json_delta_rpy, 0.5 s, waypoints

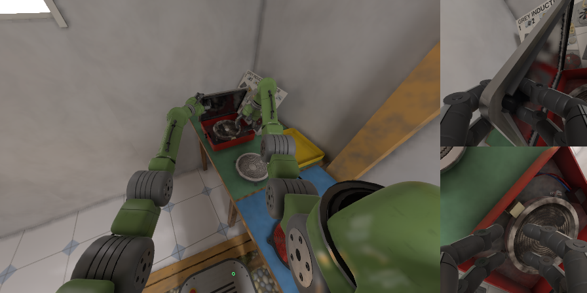R 697 -370 126, 22 27 -94, 60 72 35, 21, tips 19 -19 146, 18 18 146, -18 19 146, -18 -18 146. L 833 -197 247, 72 -66 -19, -63 -52 -58, 4, tips 18 12 145, 18 -8 144, -18 -10 145, -18 11 145. Base. Head -20 46. Camera 113 -29 650, 65 -23 -72, -33 -94 0

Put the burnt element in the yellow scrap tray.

{"right": {"position": {"x": -12.3, "y": 23.2, "z": -21.1}, "rotation": {"roll": 0.4, "pitch": -0.8, "yaw": -24.8}, "thumb": {"thumb_x": 0.0, "thumb_y": 0.8, "thumb_z": -0.3}, "index": {"index_x": 0.0, "index_y": 0.3, "index_z": 0.1}, "middle": {"middle_x": 0.0, "middle_y": -0.3, "middle_z": 0.1}, "ring": {"ring_x": 0.0, "ring_y": -0.4, "ring_z": 0.1}}, "left": {"position": {"x": 0.3, "y": -0.6, "z": 1.5}, "rotation": {"roll": -0.4, "pitch": -0.3, "yaw": 0.3}, "grip": 0.00, "thumb": {"thumb_x": 0.0, "thumb_y": -13.3, "thumb_z": -6.4}, "index": {"index_x": 0.0, "index_y": 17.4, "index_z": -9.5}, "middle": {"middle_x": 0.0, "middle_y": 21.9, "middle_z": -11.9}, "ring": {"ring_x": 0.0, "ring_y": -19.5, "ring_z": -9.5}}, "base": {"forward": 0.1, "left": -0.1, "turn_left": 0.0}, "head": {"pan": 0.1, "tilt": 0.0}}
